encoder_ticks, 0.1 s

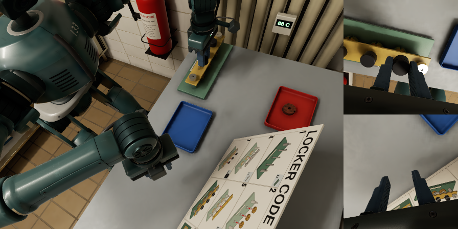R joints 112 36 -103 92 -73 90 92, 486 -166 127, 0 0 -100, 61 79 0, 38. L joints 100 50 -87 104 99 -98 -127, 446 222 118, 0 0 -100, -4 -100 0, 27. Torso joints 262. Base. Camera 650 -254 655, -33 39 -86, 89 44 -14
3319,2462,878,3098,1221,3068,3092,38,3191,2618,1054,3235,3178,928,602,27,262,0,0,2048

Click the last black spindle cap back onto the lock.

3319,2462,878,3098,1221,3068,3092,38,3179,2641,1055,3282,3179,933,626,0,262,0,0,2048
